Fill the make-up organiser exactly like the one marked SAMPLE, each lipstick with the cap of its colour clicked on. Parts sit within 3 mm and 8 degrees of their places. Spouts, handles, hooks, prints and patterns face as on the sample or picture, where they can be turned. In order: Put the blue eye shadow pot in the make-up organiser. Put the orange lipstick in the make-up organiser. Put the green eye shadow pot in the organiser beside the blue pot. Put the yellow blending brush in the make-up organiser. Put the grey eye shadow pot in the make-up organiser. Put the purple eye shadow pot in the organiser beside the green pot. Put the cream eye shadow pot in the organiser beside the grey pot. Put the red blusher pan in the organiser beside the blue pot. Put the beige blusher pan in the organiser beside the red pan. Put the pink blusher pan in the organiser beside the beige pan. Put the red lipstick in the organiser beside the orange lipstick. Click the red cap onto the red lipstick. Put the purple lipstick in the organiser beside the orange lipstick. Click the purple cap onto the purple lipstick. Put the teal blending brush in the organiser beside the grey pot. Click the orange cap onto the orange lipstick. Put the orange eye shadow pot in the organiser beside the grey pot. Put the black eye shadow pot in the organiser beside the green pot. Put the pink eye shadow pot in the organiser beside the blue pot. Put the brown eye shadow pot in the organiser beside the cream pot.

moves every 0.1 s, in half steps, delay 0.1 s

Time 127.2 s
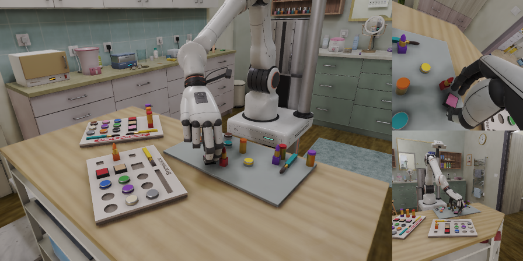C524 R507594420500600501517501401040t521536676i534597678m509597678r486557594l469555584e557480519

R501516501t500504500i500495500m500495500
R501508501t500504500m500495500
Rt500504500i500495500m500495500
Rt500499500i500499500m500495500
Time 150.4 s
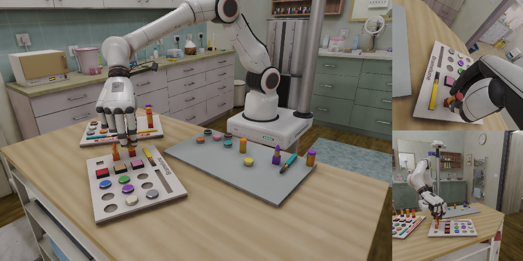C524 R446587432499600497511497401010t521552676i533582677m508584677r485561580l469560572e525495512

R501532501
R501532501t504534486i498485495
R501534504501500499500
hold
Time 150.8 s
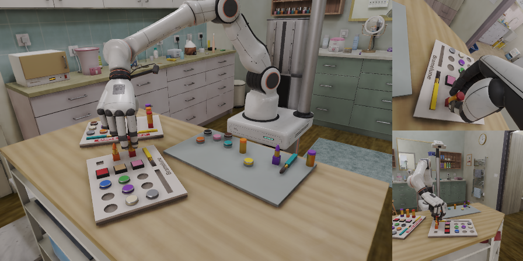C524 R446589432499600496511496401009t521551676i534580677m508583677r485561580l469560572e525495511

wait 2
R501516501
R501508501
R503500503
R503492503
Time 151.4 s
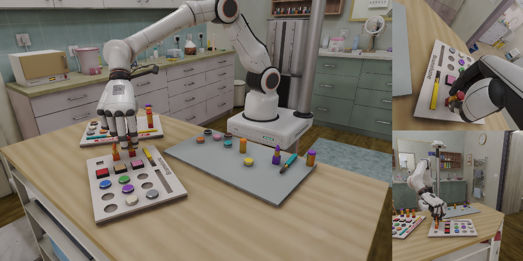C524 R446589432499600496511496401009t522552676i534580677m508583677r485561580l469560572e525495511

R501490501
R501492501
hold
hold
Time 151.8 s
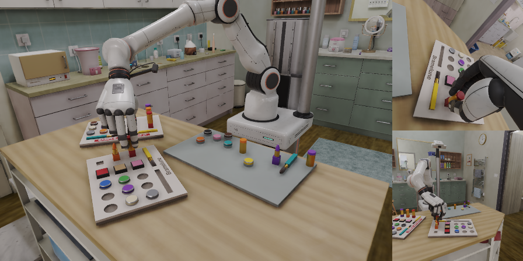C524 R446588432499600497511497401009t522552676i534580677m508584677r485561580l469560572e525495511

R501500501t502525490i497489495m500487494
R501502501t501509497i499496498m500495498
Rt500499500i500501500m500501500
R501500501t500499500i500501500m500501500
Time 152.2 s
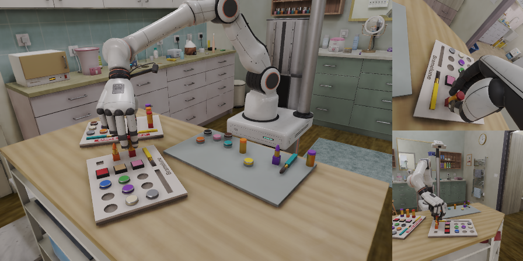C524 R446588432499600497511497401010t522551676i534581677m508584677r485561580l469560572e525495511

Rt500499500i500502500m500502500
R501496501t500499500i500502500m500502500
R501488501503500500500t500495500i500506500m500505500r500499502l500499502
R503476500506500500500t500494500i499507501m500505500r500498506l500500504
